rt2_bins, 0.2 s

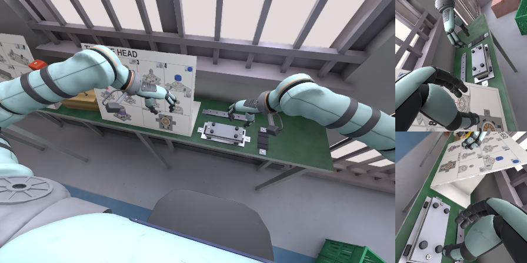R 444 -38 896, 1 1 -100, 39 92 1, 40, tips 13 13 105, 20 65 106, 6 66 105. L 401 214 944, 0 0 -100, -50 86 0, 37, tips 13 -14 105, 20 -64 105, 6 -65 105. Base. Head 14 52. Camera 144 19 1324, 47 15 -87, 24 -97 -4

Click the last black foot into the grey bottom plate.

0 118 90 138 128 128 122 129 128 128 128 128 128 128 128 128 128 128 128 128 128 128 128 129 128 128 128 128 128 128 128 128 128 128 128 128 128 128
